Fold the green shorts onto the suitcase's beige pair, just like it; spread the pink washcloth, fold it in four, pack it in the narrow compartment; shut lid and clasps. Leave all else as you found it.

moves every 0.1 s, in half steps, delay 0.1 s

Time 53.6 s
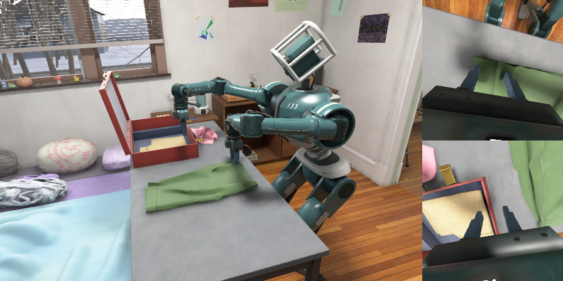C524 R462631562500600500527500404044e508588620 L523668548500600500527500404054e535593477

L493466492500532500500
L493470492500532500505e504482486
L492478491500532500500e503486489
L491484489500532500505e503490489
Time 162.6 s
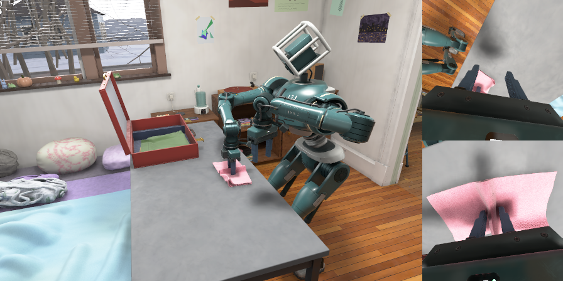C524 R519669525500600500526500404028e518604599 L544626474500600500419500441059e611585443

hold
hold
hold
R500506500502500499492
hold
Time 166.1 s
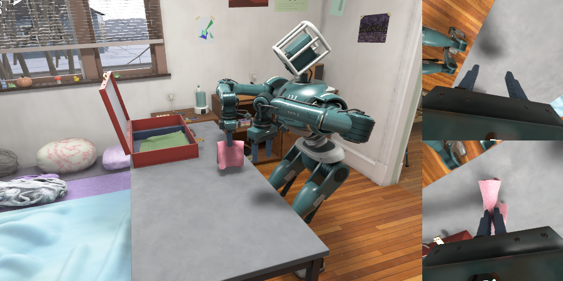C524 R517635530500600500504500400008e517586605 L544626474500600500419500441059e611585443

R492474526500538500500
R491476528500536500500
R490478531500536500500
R489478534500536500500
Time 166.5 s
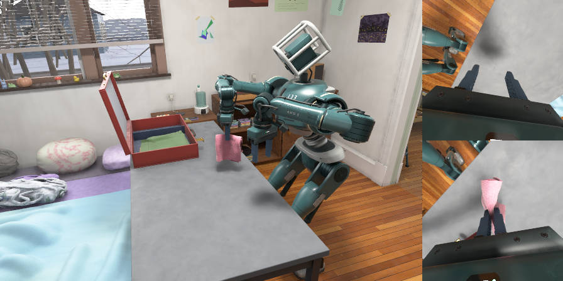C524 R515630536500600500478500402008e516582611 L544626474500600500419500441059e611585443

R490480535500536500500
R487480537500536500500
R486482540500536500500
R487484542502536499500
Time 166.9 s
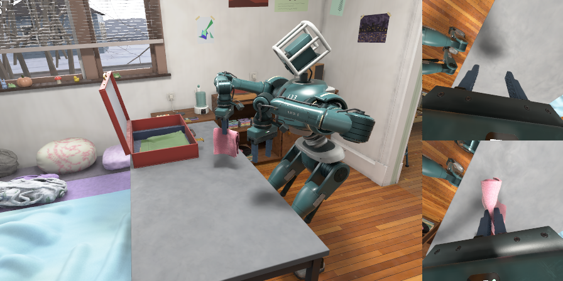C524 R513625543500600499454499411008e516579618 L544626474500600500419500441059e611585443

R486484545502536499500
R485486546501536502500
R483486551501536502500
R483488551500536500500
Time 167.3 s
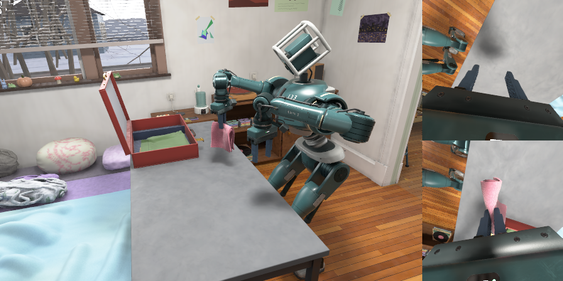C524 R510622553500600500433500426008e516577627 L544626474500600500419500441059e611585443

R482490554500536500500
R483492556500536500500
R482492557500536500500
R481494559502536499500
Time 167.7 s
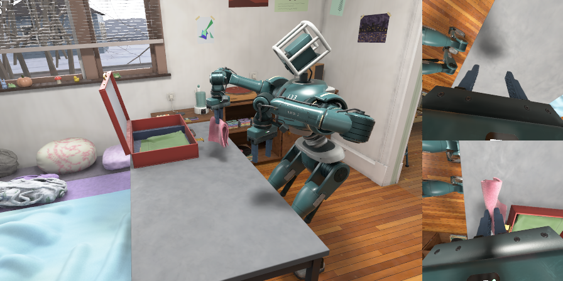C524 R506620564500600500416500446008e516577638 L544626474500600500419500441059e611585443

R480496562502536499500e515496554
R481498559500534500500
R487498537500520500500
hold
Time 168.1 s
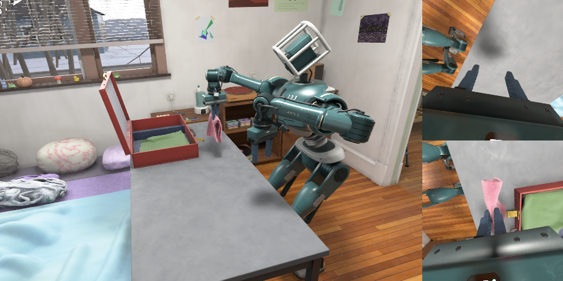C524 R502619576500600500406500466008e519576649 L544627474500600500419500441059e611585443

R500500500503502501500
hold
R500500500
hold
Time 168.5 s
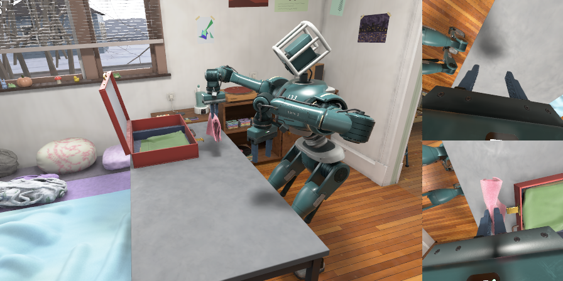C524 R501619579500600501404500472008e519576650 L544626474500600500419500441059e611585443

hold
hold
hold
hold
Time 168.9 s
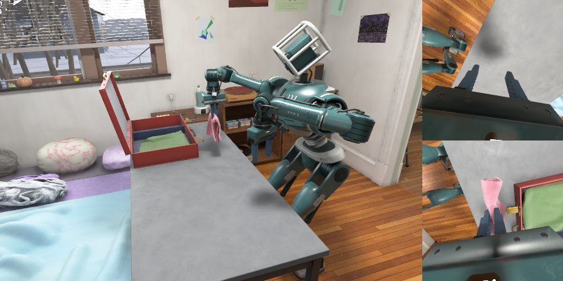C524 R501619579500600501404500472008e519576650 L544626474500600500419500441059e611585443

hold
hold
hold
B501499500
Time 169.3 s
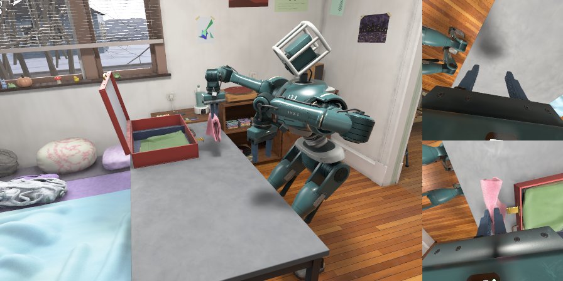C524 R501619579500600500404500472008e519576650 L544626474500600500419500441059e611585443

B501497500
B502493500
B502489500
B503485500
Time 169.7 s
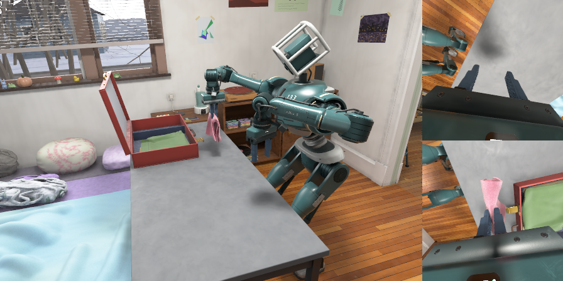C524 R500619580500600501404500472008e519576651 L543627475500600500419500441059e610585444

B504482500
B505478500
B506475500
B506472500
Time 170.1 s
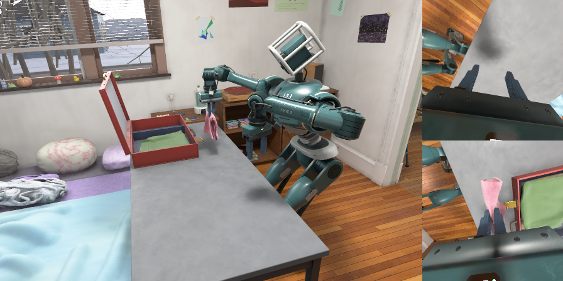C524 R497619586500600501404500472008e515576658 L540627482500600500419500441059e606585451

B507470500
B507468500
B508465500
B508463500
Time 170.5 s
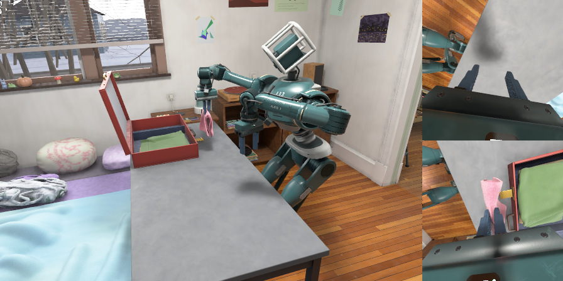C524 R490619598500600501404500472008e509576670 L533626493500600500419500441059e600585462

B509462500
B509462500
B509461500
B509461500
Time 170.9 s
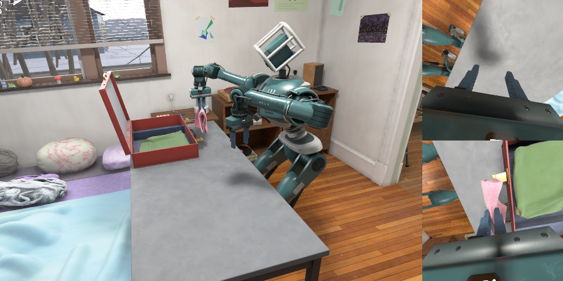C524 R482619613500600500404500472008e501576684 L525626508500600500419500441059e592585477

B509461500
B509461500
B508462501
B508463501
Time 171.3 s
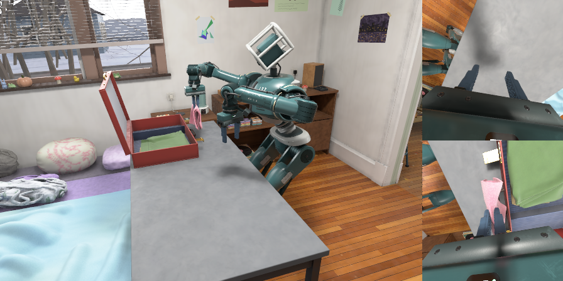C524 R474619628500600500404500472008e492576699 L517626523500600500419500441059e584585492

B508465500
B508467500
B507470500
B506472500
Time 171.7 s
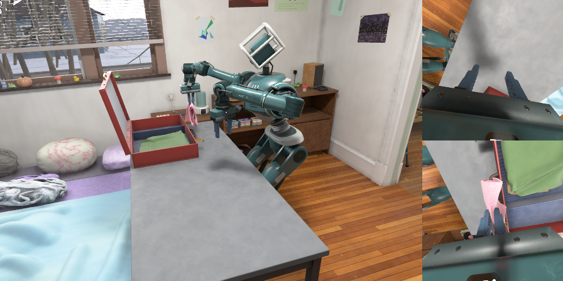C524 R467619641500600500404500472008e485576713 L510626536500600500419500441059e577585505

B505475500
B505478500
B504481500
B504484500
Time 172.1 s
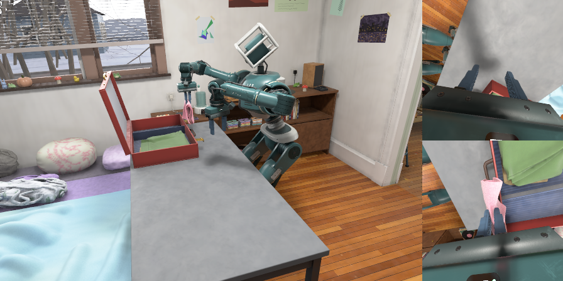C524 R461619651500600500404500472008e479576723 L504626546500600500419500441059e571585515

B503488500
B502492500
B501496500
hold
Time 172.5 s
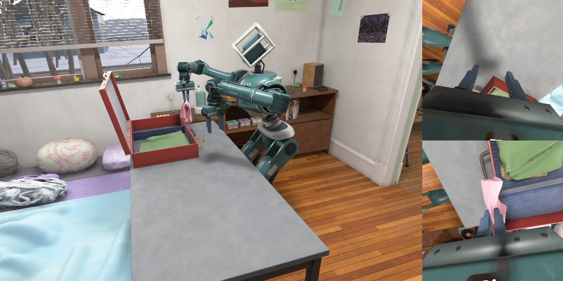C524 R458619656500600500404500472008e477576727 L502626551500600500419500441059e568585520

hold
hold
hold
R495500503
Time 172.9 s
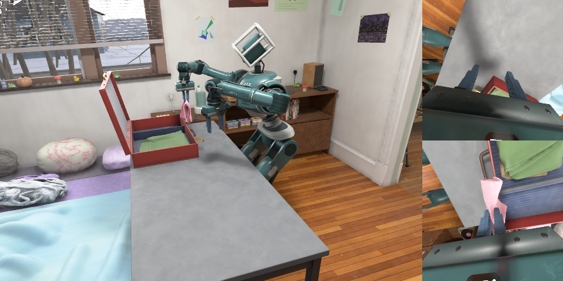C524 R458619656500600500404500472008e477576728 L502626551500600500419500441059e568585520

R469500518499502505500
R439500535497502511500
R423500542496502514500
R421500538496500514500
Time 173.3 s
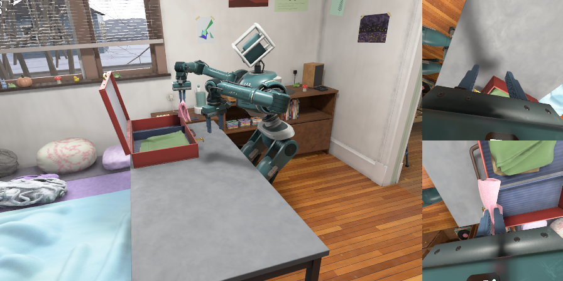C524 R450619661495600499404495472008e477577730 L502626551500600500419500441059e568585520

R425500529495500515500
R425500522496502516500
R426500515496502516500
R428500507496500516500
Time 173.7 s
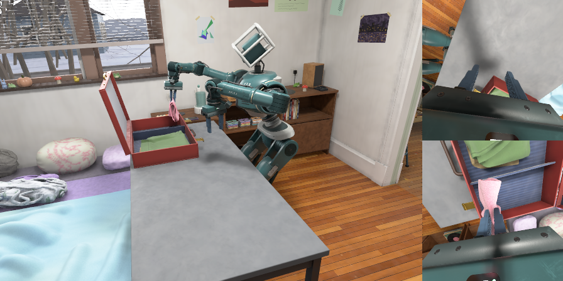C524 R433619667485599496405485473008e477580733 L502626551500600500419500441059e568585520

R429506501496500516500
R428510495496500516500
R425518490496500516500
R423524486496500518500
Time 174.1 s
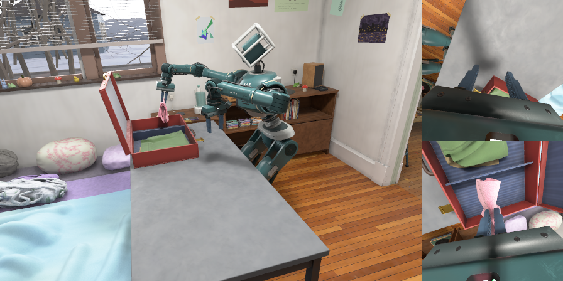C524 R418620667475597493407474474008e476582731 L502626551500600500419500441059e568585520

R425530485495500519500e488514475
R429532485495500519500e488516475
R434532485494500517500e489520476
R441534485496500516500e493518479
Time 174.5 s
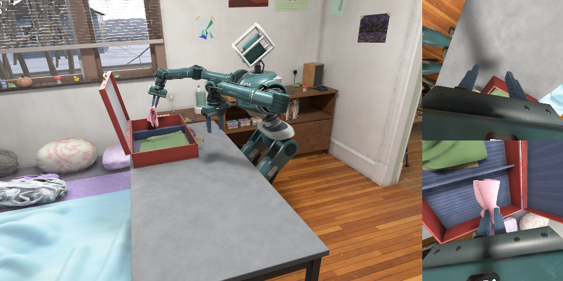C524 R402627664464593490411462475008e473585725 L502626551500600500419500441059e568585521

R451532487496500514500e493516479
R458530487497500511500e493520479
R461528488498500508500
R465530490498500508500
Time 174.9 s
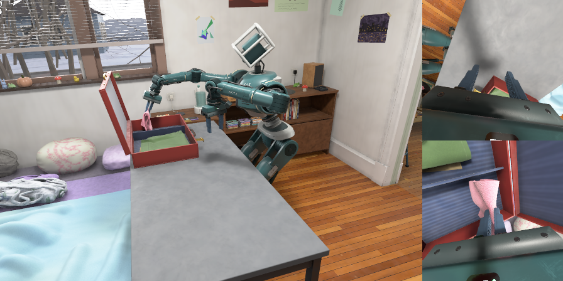C524 R392634661456589488414455476008e471589719 L502626551500600500419500441059e568585521

R469530490498500508500
R475530493498500508500
R485518495
hold
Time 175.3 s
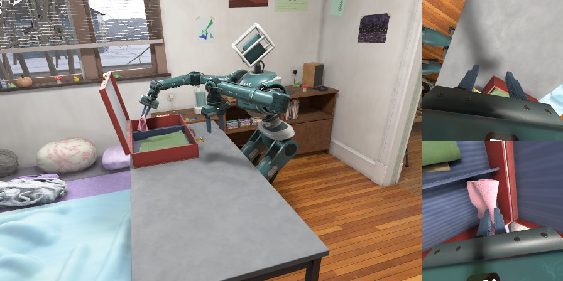C524 R386640659452587487416451476008e470593715 L502626551500600500419500441059e568585521

hold
hold
hold
hold
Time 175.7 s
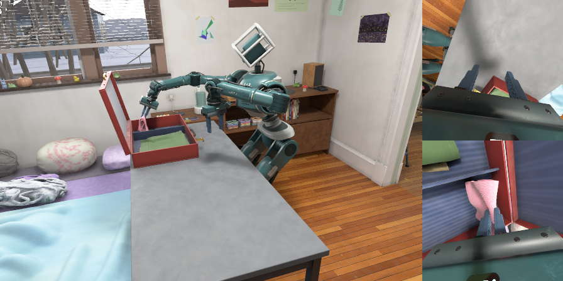C524 R386640659452587487416450476008e470594714 L502626551500600500419500441059e568585521

hold
hold
hold
hold
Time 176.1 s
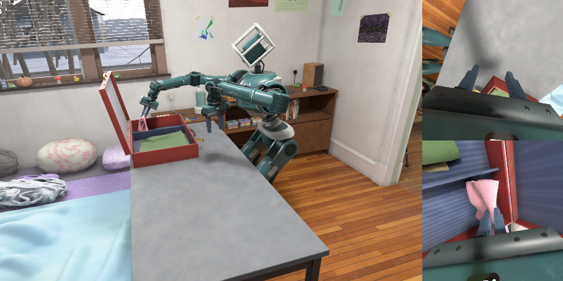C524 R386640659452587487416450476008e470594714 L502626551500600500419500441059e568585521

hold
hold
hold
hold
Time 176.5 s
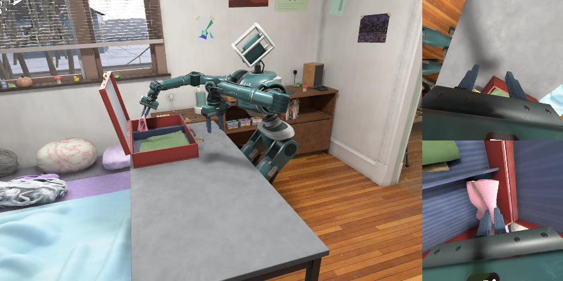C524 R386640659452587487416450476008e470594714 L502626551500600500419500441059e568585521

R500500500499498503500
hold
hold
hold
